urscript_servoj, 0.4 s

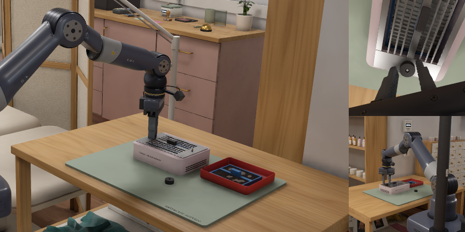R joints 4 59 48 0 73 46, 670 -44 79, 0 0 -100, -77 -63 0, 34. Torso joints 521. Camera -476 -1352 688, 65 69 -30, 74 -67 6
servoj([0.0732, 1.0305, 0.8320, 0.0020, 1.2779, 0.8095])
rq_move(176)
set_torso([0.521])

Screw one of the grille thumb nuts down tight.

servoj([0.0725, 1.0257, 0.8421, 0.0013, 1.2662, -0.0933])
